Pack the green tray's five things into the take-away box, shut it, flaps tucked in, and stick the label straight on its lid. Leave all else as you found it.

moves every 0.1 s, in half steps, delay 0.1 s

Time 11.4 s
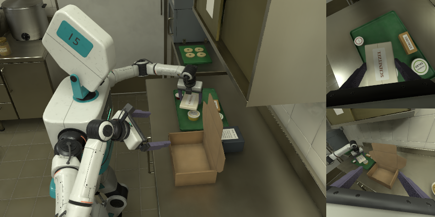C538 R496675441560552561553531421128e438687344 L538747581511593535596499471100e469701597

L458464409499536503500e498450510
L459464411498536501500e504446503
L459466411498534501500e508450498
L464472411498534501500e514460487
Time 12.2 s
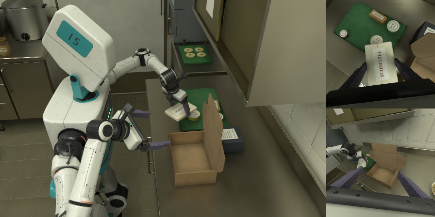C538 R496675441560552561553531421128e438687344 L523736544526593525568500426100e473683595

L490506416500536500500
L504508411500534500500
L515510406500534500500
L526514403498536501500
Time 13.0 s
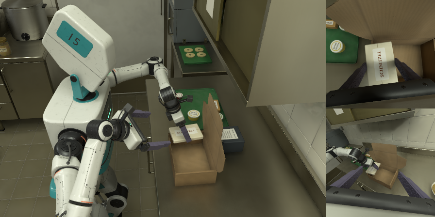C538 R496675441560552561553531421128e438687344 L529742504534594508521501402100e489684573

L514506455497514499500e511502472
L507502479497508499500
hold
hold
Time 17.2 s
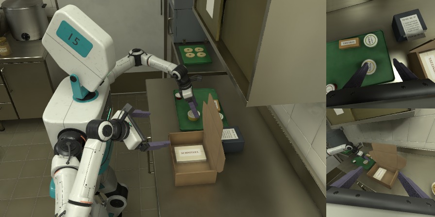C538 R496675441560552561553531421128e438687344 L548746557537593499499500400090e463688603

L594518524
L590518516501500497500
L570514511
L545508505
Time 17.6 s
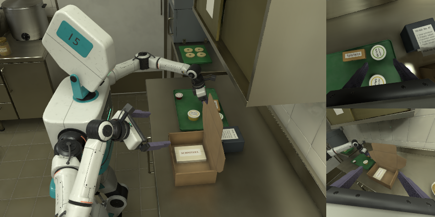C538 R496675441561552561553531421128e438687344 L566750564537593499498500400090e473690595

L522502500
hold
hold
hold
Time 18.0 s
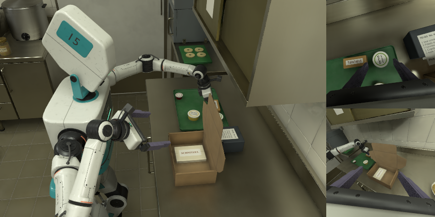C538 R496675441560552561553531421128e438687344 L572751565538593499498500400090e477690591

L504510500500500500494
L509524500
L513540500
L517550503
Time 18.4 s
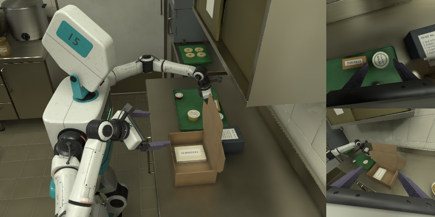C538 R496675441560552561553531421128e438687344 L573753564538593499498500400090e477691591

L519550502
L516544501
L511530499
L506518499
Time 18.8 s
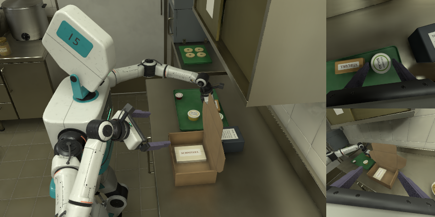C538 R496675441560552561553531421128e438687344 L577764565537593499498500400084e480696587

L504506500
hold
L500500500
L500500500500500500473
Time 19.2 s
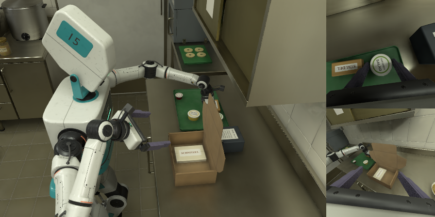C538 R496675441560552561553531421128e438687344 L578766565538593499498500400084e481697586

hold
hold
hold
hold
hold
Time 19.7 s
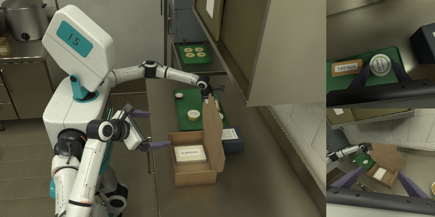C538 R496675441560552561553531421128e438687344 L578766565538593499498500400071e481697586

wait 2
L500492500
L497480499
L492462497
L480450496
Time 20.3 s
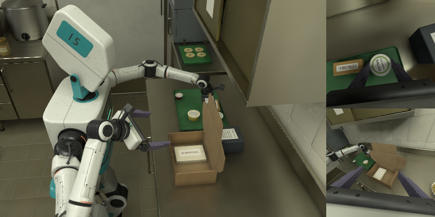C538 R496675441560552561553531421128e438687344 L578763565537593499498500400071e480696586

L454450493
L430458489e456478550
Re502500499 L412466489e447480555
L404472484e443482552
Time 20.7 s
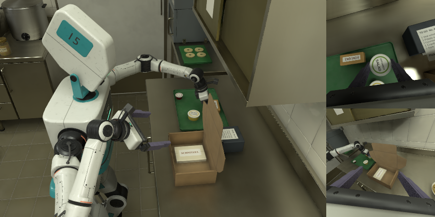C538 R496675441560552561553531421128e437686344 L566753563538592500498500400071e474692594

L408476476
L417476462499498503500
L435474443499496503500
L450476424501494502500
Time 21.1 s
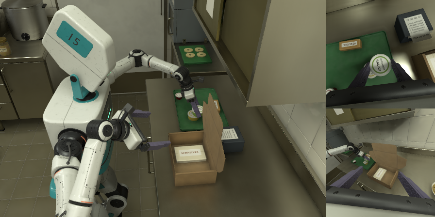C538 R496675441560552561553531421128e438687344 L547748556538592500499500400071e463689603

L461476410501494502500
L467474405498494501500
L469476404498494501500
L472478405500496500500e552482451
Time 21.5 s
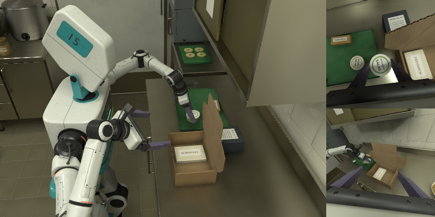C538 R496675441560552561553531421128e438687344 L539742537538592502504500400071e469687599

L483484401500496500500
L494492401500496500500
L508500401
L516502399498498501500
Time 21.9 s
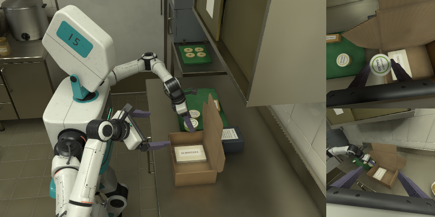C538 R496675441560552561553531421128e438687344 L536740516538592503507501400071e482684586

L519504397498498501500
L519504397499498498500
L520504399499498498500
L520504399499498498500
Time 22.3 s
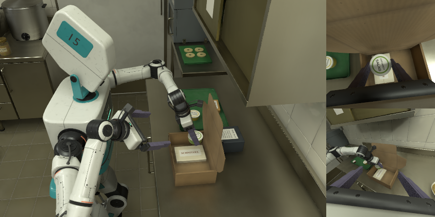C538 R496675441560552560553531421128e438687344 L540741494537593504509501400071e492684565

L519504402499498498500
L517504412
L514502433
L510502457
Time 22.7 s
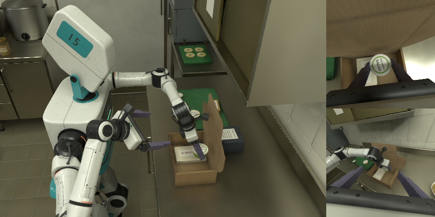C538 R496675441560552560553531421128e438687344 L544742474537593505511501401071e497684544

L506500479
hold
hold
L500500500500498500500
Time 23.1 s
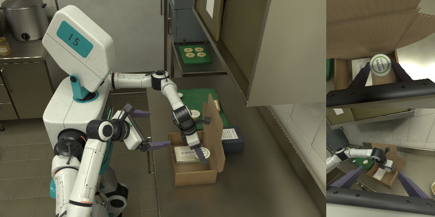C538 R496675441560552561553531421128e438687344 L545742470538593504511500401071e497684538

L500500500
hold
L501502502
L503510501
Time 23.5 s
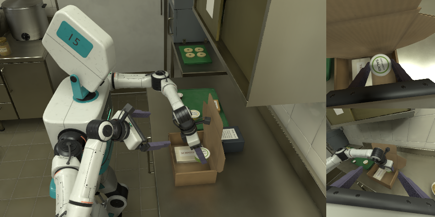C538 R496675441560552561553531421128e438687344 L545742470538593505512500401071e497684538

L504524500
L507546501
L508564503
L507572501
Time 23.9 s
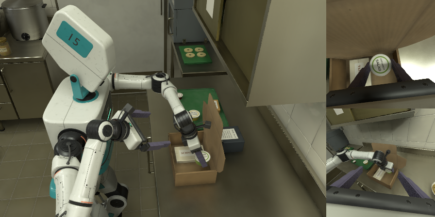C538 R496675441560552561553531421128e438687344 L546749470537593505512500401071e497687538

L504570500
L500558500
L500544500
L500526500
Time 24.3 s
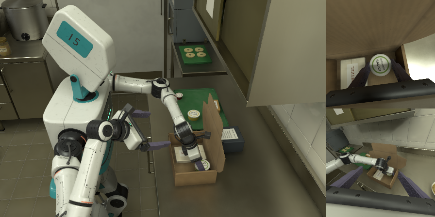C538 R496675441560552561553531421128e438687344 L547763470537593505512500401071e497695537

L500514500500500500511
hold
hold
L500500500
